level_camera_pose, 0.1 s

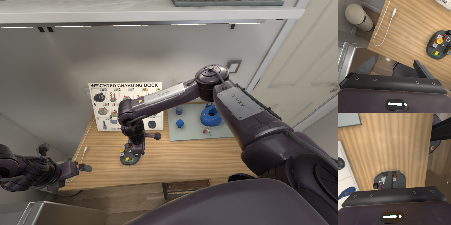R -133 596 272, 0 100 0, 5 0 -100, 10. L -387 543 142, -10 97 22, 92 0 40, 110. Base. Camera 678, 0 75 67, 100 0 0
R467649318500600500505500400010 L403636285490597522592500540110 B500500500

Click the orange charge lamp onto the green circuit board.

R455652315500600500505500400000
